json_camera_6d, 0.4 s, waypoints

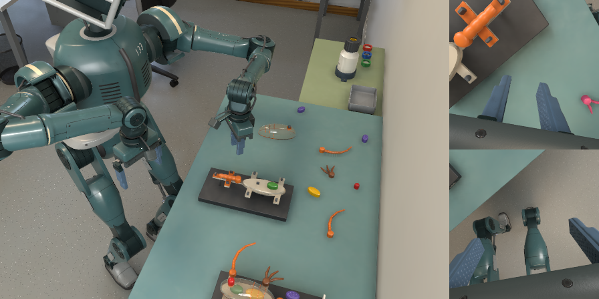R -225 60 1135, -1 71 71, -66 53 -54, 110. L 39 -11 1287, -2 71 71, -35 -67 66, 34. Base. Camera 1014, 1 -71 -71
{"right": {"position": [-0.225, 0.060, 1.135], "rotation": [0.751, 0.473, -0.460, -0.660, 0.527, -0.536], "gripper": 0.110}, "left": {"position": [0.039, -0.011, 1.287], "rotation": [-0.936, 0.238, -0.261, -0.353, -0.667, 0.657], "gripper": 0.034}, "base": [0.000, 0.000, 0.000]}

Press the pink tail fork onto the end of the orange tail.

{"right": {"position": [-0.225, 0.060, 1.135], "rotation": [0.751, 0.473, -0.461, -0.660, 0.526, -0.536], "gripper": 0.110}, "left": {"position": [0.036, -0.058, 1.387], "rotation": [-0.472, 0.616, -0.631, -0.881, -0.350, 0.318], "gripper": 0.034}, "base": [0.000, 0.000, 0.000]}
